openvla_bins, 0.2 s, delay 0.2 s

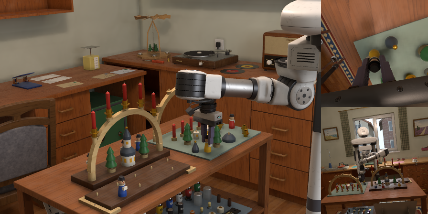R 186 131 1824, 2 96 27, -69 -18 70, 23. Base. Camera 706, -3 -96 -28

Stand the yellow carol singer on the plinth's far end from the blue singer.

109 123 101 128 125 127 0 128 128 128
